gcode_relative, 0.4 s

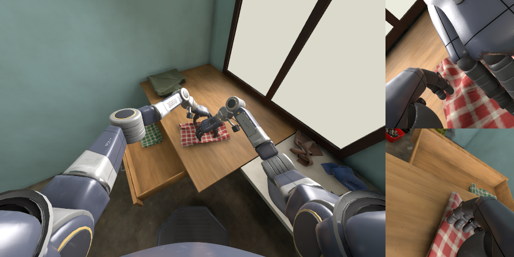R 510 -81 811, -1 1 -100, -18 98 1, 69, tips 15 4 125, 21 88 125, 4 88 125, -12 89 121, -27 91 109. L 628 -57 800, 0 -1 -100, -18 98 -1, 69, tips 15 -5 124, 24 -88 125, 6 -88 125, -10 -40 66, -22 -39 59. Base. Head 0 52. Camera 110 -1 1407, 61 0 -79, 0 -100 0

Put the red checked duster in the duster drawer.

T1 G91 G1 X18.5 Y4.5 Z-10.1 A0.0 B0.2 C-0.5 S68.8
T2 G91 G1 X0.1 Y-0.1 Z-2.1 A0.0 B0.0 C0.0 S68.2
